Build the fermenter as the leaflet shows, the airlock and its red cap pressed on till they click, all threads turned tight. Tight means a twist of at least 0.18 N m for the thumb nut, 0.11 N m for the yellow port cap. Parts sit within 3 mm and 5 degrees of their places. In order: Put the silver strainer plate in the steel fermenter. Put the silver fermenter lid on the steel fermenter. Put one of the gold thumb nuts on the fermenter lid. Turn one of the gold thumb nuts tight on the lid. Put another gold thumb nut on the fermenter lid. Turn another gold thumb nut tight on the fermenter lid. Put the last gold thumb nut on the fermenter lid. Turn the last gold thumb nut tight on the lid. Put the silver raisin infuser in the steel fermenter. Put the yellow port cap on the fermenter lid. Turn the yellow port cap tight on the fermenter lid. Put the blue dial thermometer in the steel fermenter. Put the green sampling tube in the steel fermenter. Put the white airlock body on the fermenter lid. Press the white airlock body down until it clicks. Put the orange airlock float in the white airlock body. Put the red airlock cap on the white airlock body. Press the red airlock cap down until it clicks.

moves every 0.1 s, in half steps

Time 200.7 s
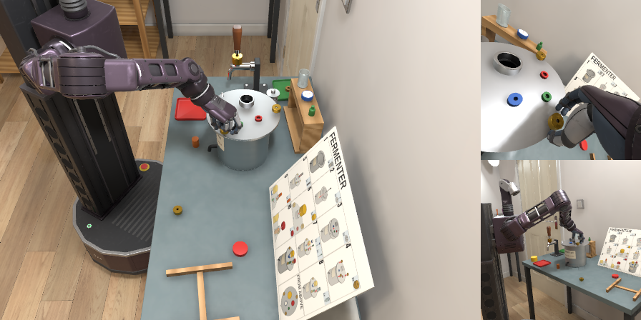C550 R490694444500600500597501476035t512515604i520563606m505562605r492534555l482533550e423621406

R499500503
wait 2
Rt501505500i500494499m500495500
R499500503499502498500i500494499
Ri500495500
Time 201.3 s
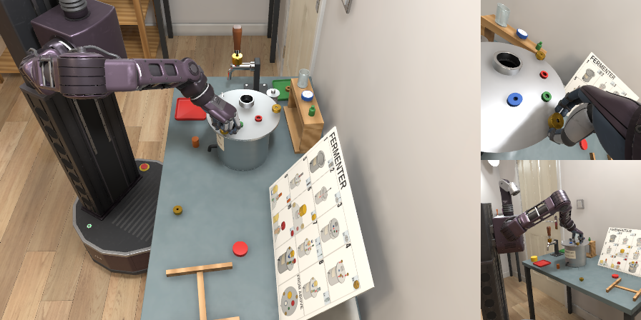C550 R490694444500600500597500475026t513519604i520558605m505558605r492534556l482533550e423621406

R499500503500504500500t500504500i500496500m500495500
hold
R501498502500504500500t500503500i500496500m500495500
R501498502500506500500t500498500i500496500m501500500
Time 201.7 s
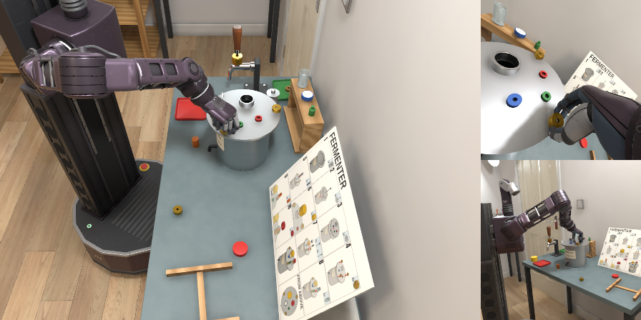C550 R490694444500600500596500473022t512520604i520555605m505555605r492534556l482533550e424621406

R499500503500510500500t501500500i500499500m500499500
R499500503498518501500t501510498i499497499m500496498r500500499l500500499
R499500503498526501500t502520495i499493498m499491497r500500497l501500498
R499498503500530500500i499492497m499491496
